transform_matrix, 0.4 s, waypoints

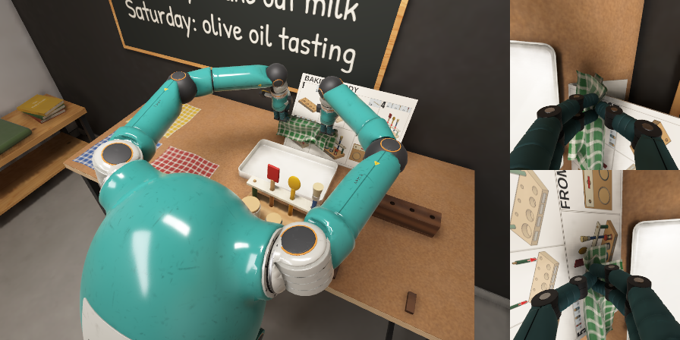R 695 -92 149, 40 0 -92, -92 -5 -40, 0, tips 0 -6 144, 12 1 145, -12 2 146. L 688 87 148, 40 0 -92, 91 3 40, 0, tips 0 9 145, 12 -4 146, -12 -3 146. Base. Camera -202 -295 828, 61 35 -71, 50 -87 0
right matrix: 0.042 -0.915 0.401 0.695 -0.999 -0.046 -0.001 -0.092 0.019 -0.401 -0.916 0.149; gripper: 0.000; thumb: 0.000 -0.006 0.144; index: 0.012 0.001 0.145; middle: -0.012 0.002 0.146
left matrix: -0.031 0.915 0.402 0.688 0.999 0.034 0.001 0.087 -0.013 0.402 -0.916 0.148; gripper: 0.000; thumb: 0.000 0.009 0.145; index: 0.012 -0.004 0.146; middle: -0.012 -0.003 0.146
base: 0.000 0.000 0.000

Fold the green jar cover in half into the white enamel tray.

right matrix: 0.041 -0.915 0.402 0.695 -0.999 -0.045 -0.001 -0.092 0.019 -0.401 -0.916 0.121; thumb: 0.000 0.019 0.128; index: 0.012 -0.017 0.134; middle: -0.012 -0.019 0.134
left matrix: -0.031 0.914 0.404 0.689 0.999 0.034 0.000 0.087 -0.014 0.404 -0.915 0.122; thumb: 0.000 -0.018 0.128; index: 0.012 0.017 0.134; middle: -0.012 0.019 0.134
